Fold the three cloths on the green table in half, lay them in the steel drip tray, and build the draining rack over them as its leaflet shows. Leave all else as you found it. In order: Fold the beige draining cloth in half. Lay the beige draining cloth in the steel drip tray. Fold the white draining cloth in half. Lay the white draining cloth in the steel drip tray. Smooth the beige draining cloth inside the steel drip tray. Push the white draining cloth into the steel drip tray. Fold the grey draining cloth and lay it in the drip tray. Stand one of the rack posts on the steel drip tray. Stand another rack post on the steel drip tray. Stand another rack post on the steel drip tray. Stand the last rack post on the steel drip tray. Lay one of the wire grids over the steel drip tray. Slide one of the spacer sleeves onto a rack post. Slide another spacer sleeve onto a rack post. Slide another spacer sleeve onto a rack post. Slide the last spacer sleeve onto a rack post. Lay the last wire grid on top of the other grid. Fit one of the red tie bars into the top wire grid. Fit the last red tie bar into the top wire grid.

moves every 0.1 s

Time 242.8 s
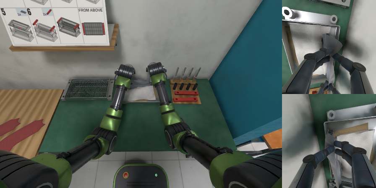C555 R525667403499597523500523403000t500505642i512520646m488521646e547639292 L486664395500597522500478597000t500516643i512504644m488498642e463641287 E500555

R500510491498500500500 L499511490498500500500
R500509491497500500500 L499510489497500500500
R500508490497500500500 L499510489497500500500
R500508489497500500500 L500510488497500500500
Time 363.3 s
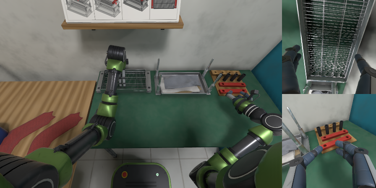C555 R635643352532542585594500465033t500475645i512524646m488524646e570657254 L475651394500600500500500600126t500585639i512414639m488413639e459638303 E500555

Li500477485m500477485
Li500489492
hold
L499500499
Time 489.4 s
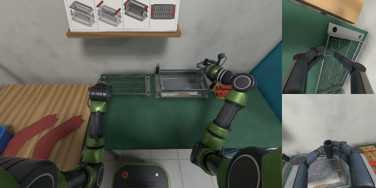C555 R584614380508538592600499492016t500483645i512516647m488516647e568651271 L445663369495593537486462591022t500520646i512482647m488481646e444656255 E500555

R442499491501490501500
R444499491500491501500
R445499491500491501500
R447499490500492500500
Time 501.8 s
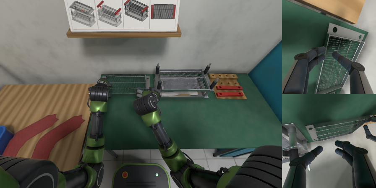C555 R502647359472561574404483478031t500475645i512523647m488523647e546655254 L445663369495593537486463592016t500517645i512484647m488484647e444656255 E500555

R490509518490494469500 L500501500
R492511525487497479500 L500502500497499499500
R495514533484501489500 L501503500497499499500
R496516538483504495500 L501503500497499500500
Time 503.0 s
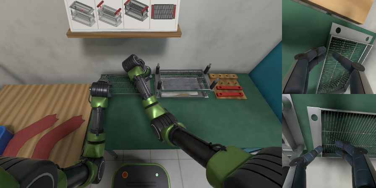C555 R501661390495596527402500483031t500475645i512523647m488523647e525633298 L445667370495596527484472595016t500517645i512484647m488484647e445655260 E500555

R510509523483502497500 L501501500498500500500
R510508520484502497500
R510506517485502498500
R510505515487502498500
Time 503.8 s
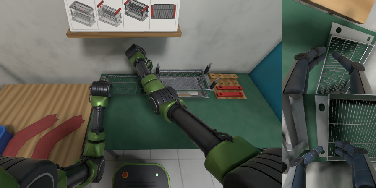C555 R506666400500600500401500487031t500475645i512523647m488523647e522610317 L445667370495597526484474595016t500517645i512484647m488484647e445655261 E500555

hold
L500499499
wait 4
R501499498 L502499499
hold
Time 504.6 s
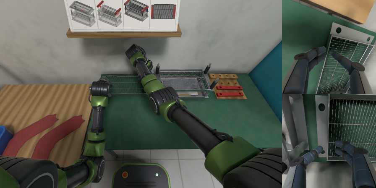C555 R506666400500600500401500487031t500475645i512523647m488523647e522610318 L446667370495597526484474595016t500517645i512484647m488484647e445655261 E500555

hold
hold
Rt500504500i500496500m500496500
Ri500495500m500495500
R501499499501499500500t500504500i500495500m500495500
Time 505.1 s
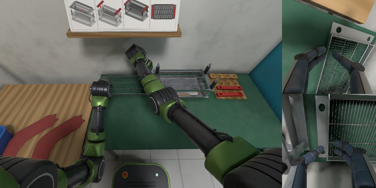C555 R506666400500600500401500487026t500478645i512521647m488521647e522610317 L446667370495597526484474595016t500517645i512484647m488484647e445655261 E500555

Rt500504500i500496500m500496500 L500500499
R502500499i500498499m500498499
R502501499i500498500m500498500 L500501499
R502503499t500502500i500498500m500498500 L501502499
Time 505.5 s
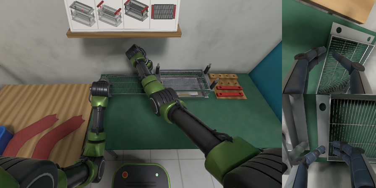C555 R507666400500600500401500486018t500482645i512517646m488517646e523611317 L446667370495597526484474595016t500517645i512484647m488484647e445655261 E500555

R502504499t500504498i500496499m500496499 L501503499
R502505499t500501500i500499500m500499500 L501503499
R502505498m500501500 L500503499
R502505498t500498501 L500503499
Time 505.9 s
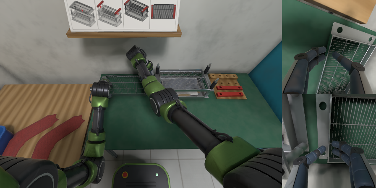C555 R507668400500600500401500486015t500483645i512515646m488516646e523611317 L446669370495597526484474595016t500517645i512484647m488484647e445655260 E500555

R502505498 L500504499
R501504499i500501500 L501504499
R501504499 L501503499
L501502499
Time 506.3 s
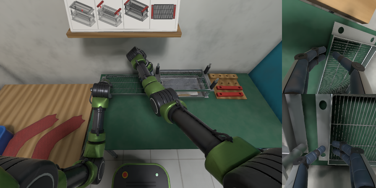C555 R507670400500600500401500486017t500482645i512516646m488517646e523611317 L446670370495597525484474595016t500517645i512484647m488484647e445655259 E500555

R501502499 L500502499
hold
R501501498 L500502499
R500501498
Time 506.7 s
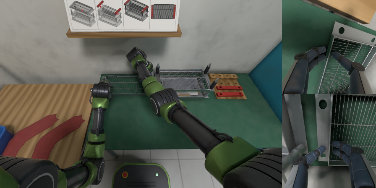C555 R507671400500600500401500486017t500482645i512516646m488517646e523611317 L446671370495597526484474595016t500517645i512484647m488484647e445655259 E500555

L501501499
R500501499 L501501499
hold
hold
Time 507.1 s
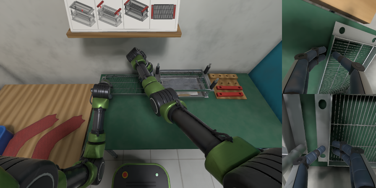C555 R507671400500600501401500486017t500482645i512516646m488517646e523611317 L446671370495597526484474595015t500517645i512484647m488484647e445655259 E500555

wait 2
Lm500499500
R501499499t500503499i500498499m500498499
Rt500506498i500495499m500495499
Rt500507498 Lm500499500
Ri500496499m500496499
Rt500503499m500497499
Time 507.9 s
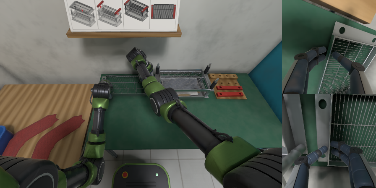C555 R507671400500600500401500486007t500488643i512512645m488512645e523611317 L446671370495597525484474595016t500517645i512484647m488484647e445655259 E500555

hold
Rt500500503i500499502m500499502 Lt500496500i500505500m500505500
Rt500499503m500499502
Rt500500502i500498501 Lt500496500i500505500
Rt500504500i500495500m500496500 Lt500496500i500505500m500505500
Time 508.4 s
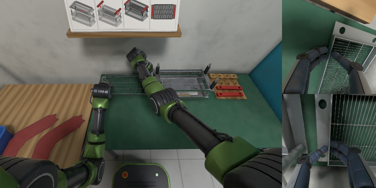C555 R507671400500600500401500486005t500489645i512511647m488511647e523611317 L446672370495597525484474595008t500513645i512488647m488488647e445655259 E500555

Rt500505500i500495500m500495500 Lt500496500i500505500m500502500
Ri500499500m500495500 Lt500496500i500505500m500500499
Rt500503498i500496498m500498499 Lt500496501i500505500m500500499
Rt500512494i500489495m500492496 Lt500499500i500501500m500502500
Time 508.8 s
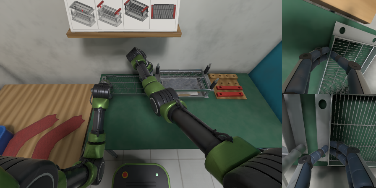C555 R507671400500600500401500486000t500491646i512510647m488507647e523611317 L446672370495597526484474595002t500510646i512492647m488488646e445655259 E500555

Rt500519489i500483492m500486493 Lt500492496i500507497m500509498
Rt500521488i500481491m500484492 Lt500484491i500513493m500515494
Rt500521488 Lt500479487i500518490m500519491
Lt500480488
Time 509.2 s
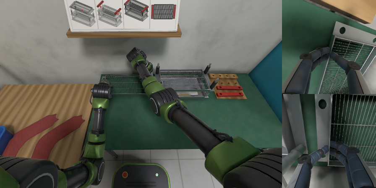C555 R507671400500600500401500486000t500493644i512509646m488506646e523611317 L446672370496597525484474595000t500508645i512494646m488490646e445655259 E500555

Lt500480488m500518491
Li500517492m500518492
hold
R501500498
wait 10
R501499498
R501498498 L500497499
R501496499 L501495499
R501494499 L501494499
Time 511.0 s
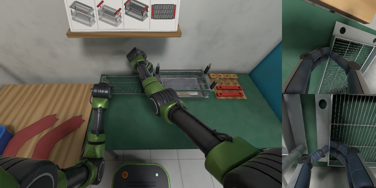C555 R507671400500600500401500486000t500493644i512509646m488506646e523611317 L446671369496597525484474595000t500508644i512494646m488490646e445655259 E500555

R500492499 L501493499
R500492499 L500492499
R500492499 L500491500
R501492499 L500491500
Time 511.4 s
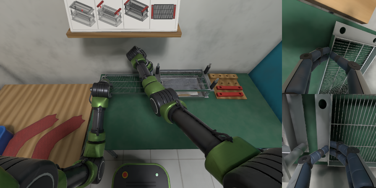C555 R507669400500600500401500486000t500493644i512509646m488506646e523611317 L446669370496597525484474595000t500508644i512494646m488490646e445655260 E500555

R501493499 L501492499
R501493498 L501493499
hold
hold
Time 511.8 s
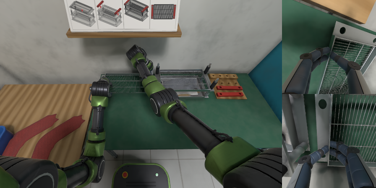C555 R507667400500600500401500486000t500493644i512509646m488506646e523612317 L446667370495597525484474595000t500508644i512494646m488490646e445655260 E500555

hold
L501498499
hold
R501498499
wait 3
R500497498 L500497498501499500500
R499496497501499500500 L500496496502499500500
R499494496 L500495494
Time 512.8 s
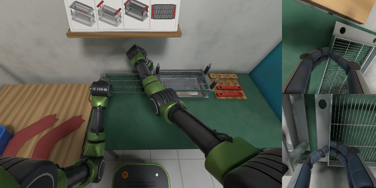C555 R507666400500600501401500486000t500493644i512509646m488506646e523612316 L446667369495597526483474595000t500508644i512494646m488490646e445655260 E500555

R499492495502498500500 L500494493503498500500
R498490494502498500500 L500492492
R498489493503498500500 L500492491503498500500
R497488493503498500500 L500491489503498500500
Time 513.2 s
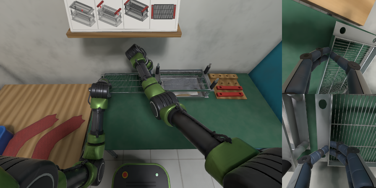C555 R506664398500600503401500484000t500493644i512509646m488506646e523615314 L445665367495596528482472594000t500508644i512495646m488490646e445655258 E500555

R497488492503498500500 L500491488504497500500
R497487492504497500500 L500490487504497500500
R497488490504497500500 L500491485504497500500
R498488489504497500500 L501492484504497500500
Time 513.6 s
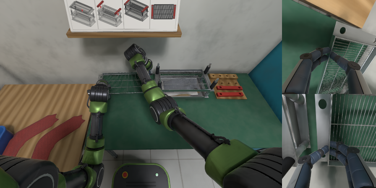C555 R505660396500600506402501482000t500493645i512509646m488506646e523619311 L445663364494595531479468593000t500508644i512495646m488490646e445656253 E500555

R498488488504497500500 L501492483505497500500
R498488488504497500500i500481491 L502493482505497501500
R498489487504497500500 L502493481505497501500
R498489486505497500500 L503493481505497501500
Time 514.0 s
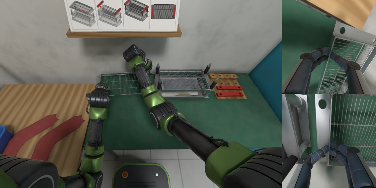C555 R504656393499599512402502478000t500493645i512509646m488506646e523624307 L445660358493593536476463590000t500508644i512494646m488490646e444656246 E500555

R499489485505496500500 L502493480505496500500
R499489485505496500500 L503493480505496500500
R498489484504496500500 L503493479505496501500
R498489484504497501500 L502494479505497501500
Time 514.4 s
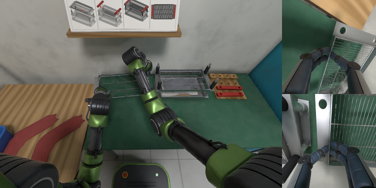C555 R504653388498598517403503474000t500493645i512509646m488506646e524629302 L446658351491591541472458587000t500508644i512495646m488490646e443656238 E500555

R498490483504497501500 L503494478505497501500
R499491483504497501500 L503495478505497501500
R499491483504497500500 L503495478504497501500
R499491483504497500500 L503496479504497501500
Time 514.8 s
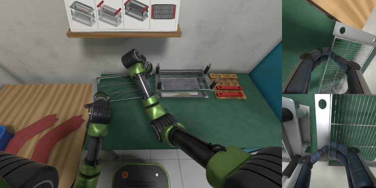C555 R503650383496598522404503471000t500493645i512508646m488506646e525634297 L447657344488588545470453583000t500508644i512494646m488490646e440655230 E500555

R499492483504497500500 L503496479504497501500
R499493483504497501500 L503497479504497500500
R499494484504497501500 L503497480504497500500
R499495484504497501500 L503498481504497501500
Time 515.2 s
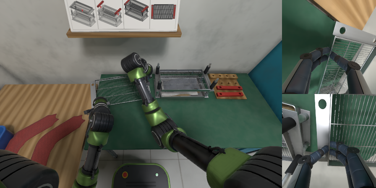C555 R502648378495596526405504468000t500493645i512508646m488506646e526637292 L447656338487587548468450581000t500508644i512494646m488490646e437654222 E500555

R499495485503497500500 L503498482504497501500
R499496486503497500500 L503499483504497501500
R499496487503498501500 L502499485
R500497488 L502499487503498501500
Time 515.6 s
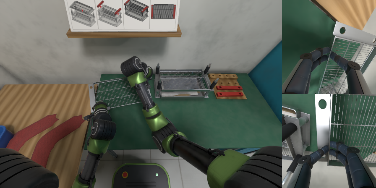C555 R502646374493595530406504465000t500493645i512508646m488505646e526640288 L448656332484584551466447577000t500508644i512494646m488490646e432652217 E500555

R500498489502499500500 L502499488
R500498491502498500500 L502499490502499500500
R500499493 L502500492502499500500
R500499495
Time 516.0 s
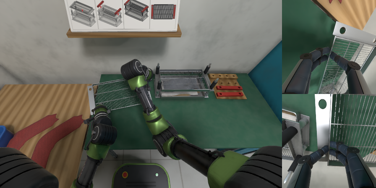C555 R502646371492595532407505464000t500493645i512508646m488505646e527642286 L448656329483583553465445576000t500508644i512494646m488490646e429650213 E500555

L501499497
hold
hold
R501498498
R501495498e500496500 L501495499e501497501
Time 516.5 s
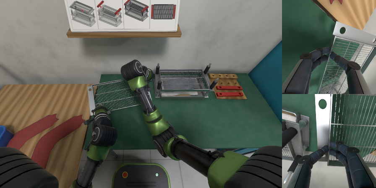C555 R502646370492595532407505464000t500493645i512508646m488505646e527642285 L448656328483583553465444575000t500508644i512494646m488490646e428650213 E500555

R501488499e500489500 L501488499e501490501
R501479499e500481501 L501479499e501482502
R500471499e499475502 L501471499e502478503
R500468498e498473502 L501468499e502476504
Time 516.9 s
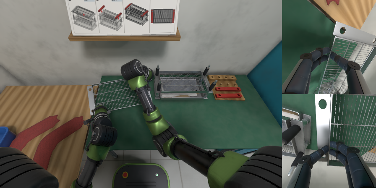C555 R504646369492595532407505463000t500493645i512508646m488505646e530642285 L451656327483583553464445575000t500508644i512494646m488490646e432650212 E500555

R500470499e499473502 L501469499e502475503
R501472499e500474501 L501472499e501475502
R501474499e500474500 L501473499e501475501
R501474498e500475500 L501474499e501475501
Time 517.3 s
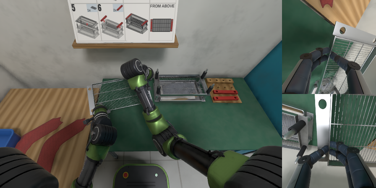C555 R504647366492595532407505464000t500493645i512508646m488505646e530643282 L451657324483583553464445575000t500508644i512494646m488490646e432652210 E500555

R501475498e500475500 L501474499e501475501
R501475498e500475500 L501475499e501475501
R500475499e500475500 L501475499e501475501
R500475499e500475500 L501475499e501475501
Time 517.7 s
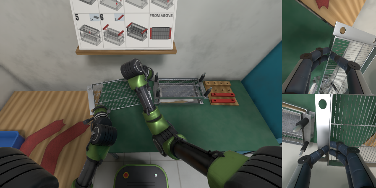C555 R503646370492595532407505463000t500493645i512508646m488505646e529643286 L450656328483583553464445575000t500508644i512494646m488490646e431652214 E500555

R500478499e501476498 L501478499e500474499
R501485498e502481497 L501485499e500478498
R501493498
hold
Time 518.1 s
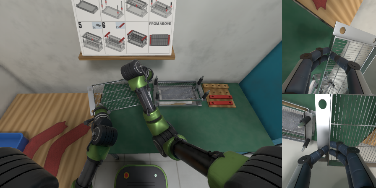C556 R503647369492595532407505463000t500493645i512508646m488505646e529643284 L450657327483583553464445575000t500508644i512494646m488490646e430651212 E500555

hold
hold
R503498499 L503498499
R506498498t500520489i500480490m500486493 L506498499
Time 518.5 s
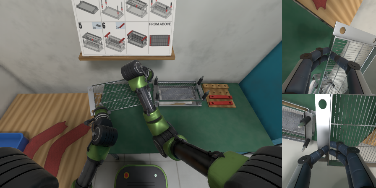C555 R502645372492595532407505463000t500493645i512508646m488505646e528642287 L449656329483583553464444575000t500508644i512494646m488490646e429650214 E500555

R511498498 L511498499
R514499498 L514498499
R518499498 L517498499
R521499498500501500500 L520498499
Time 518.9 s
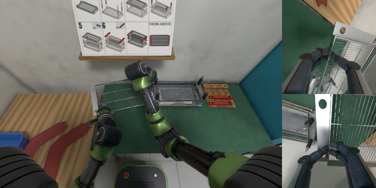C555 R507645372492595532407505463000t500493645i512508646m488505646e530643286 L454655329483583553464444575000t500508644i512495646m488490646e428650217 E500555

R523499497 L523498499
R526499497 L525498499500501500500
R528499497 L528498499
R531499497 L530499499
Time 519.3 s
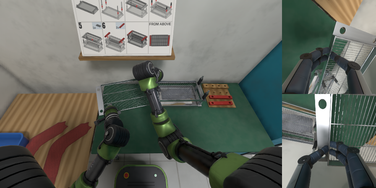C555 R516645371492595532407504464000t500493645i512508646m488505646e534644285 L462655329483583553465445576000t500508644i512495646m488490646e428652223 E500555

R533499497500501500500 L532499499500501500500
R535499497 L534499499
R537499497500501499500 L535498499500501500500
R538499497499501499500 L537498500
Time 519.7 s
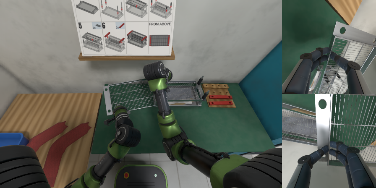C555 R526645371492595532406504465000t500493645i512508646m488505646e539646283 L472655329483583553466445576000t500508644i512495646m488490646e431654231 E500555

R540498497 L538498500500501500500
R541499497500502500500 L539498500500502499500
R542499496500502500500 L540498500
R543499496 L541498500499502500500
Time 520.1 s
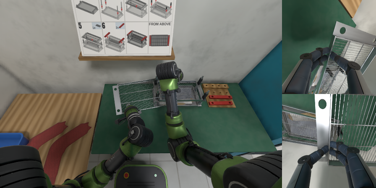C555 R541645370493595531406504467000t500493645i512508646m488505646e544647282 L486655330485583553467445577000t500508644i512495646m488490646e437655239 E500555

R544499496499502499500 L542498500499502500500
R546499497 L543498501499502500500
R547499498499502499500 L545498502499502499500
R549499499499502499500 L546497503499502499500
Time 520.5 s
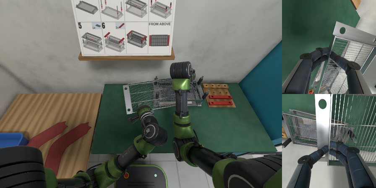C555 R557645370494595530405504469000t500493645i512508646m488505646e550648281 L501655331486584552469447579000t500508644i512495646m488490646e447656246 E500555

R551499500498503499500 L547497505499503499500
R551500501498503499500 L548497506498503499500
R550500502497503499500 L547497508498503499500
R549500503497503499500 L545496509497503499500
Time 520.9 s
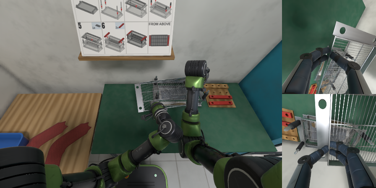C555 R572646370496596528404504472000t500493645i512508646m488505646e555648283 L515655333488586550471449581000t500508644i512495646m488490646e459654253 E500555

R545500504497503499500 L542496510497503499500
R542499505497503499500 L538495511497503499500
R537500506497503499500 L533496512497504499500
R532500507496503499500 L529496512497504499500
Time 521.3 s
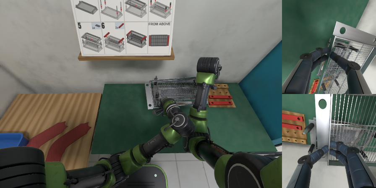C555 R589646373497597523403503476000t500493645i512508646m488505646e561645287 L530654337490588547475453584000t500508644i512495646m488490646e470651258 E500555

R526500508496503499500 L523496514496503499500
R522501510496503499500 L519496515496503499500
R519502514495503499500 L516496519496503499500
R517504518494503499500 L514497523495503499500
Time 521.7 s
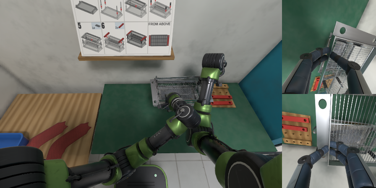C555 R597647377498598518402502479000t500493645i512508646m488505646e564642292 L537653343493591542477458588000t500508644i512495646m488490646e477648263 E500555

R514504522494503499500 L512498526494503499500
R512505524494502499500 L509498529494502499500
R509505525494502499500 L508499529494502499500
R508506525494502499500 L506499529494502500500
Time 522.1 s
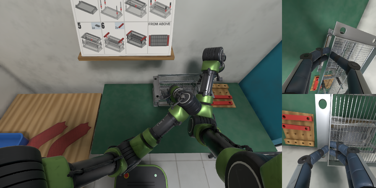C555 R601650385499599510402501482000t500493645i512508646m488505646e567636300 L541653352494594535480465591000t500508644i512495646m488490646e482643270 E500555

R506505523494502499500 L505499527495502500500
R505505522494502499500 L503498525495502500500
R503504520495502499500 L502498522496502499500
R502503517496501499500 L501498520496502499500
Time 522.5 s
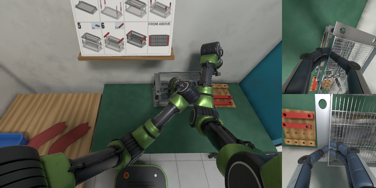C555 R606653391500600504401500485000t500493645i512508646m488505646e570631308 L545655360495596529482470594000t500508644i512495646m488490646e488640278 E500555

R501502513497501500500 L500499515
R500501509 L499498512498501500500
R499500505499500500500
L499498502
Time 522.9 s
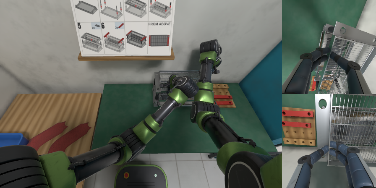C555 R604653395500600500401500486000t500493645i512508646m488505646e569625312 L542654365495597525483474595000t500508644i512495646m488490646e487636281 E500555

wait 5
R498498499
R497498499 L498498499
hold
hold
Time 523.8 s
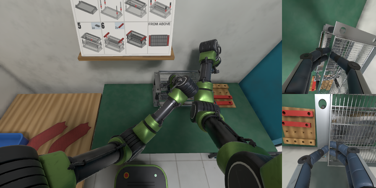C555 R606655395500600500401500486000t500493645i512508646m488505646e571626312 L545655365495597526484474595000t500508644i512495646m488491646e489638281 E500555

hold
hold
R499499498 L500500499
R499500498 L500501499
R499502498m500487494 L500502499
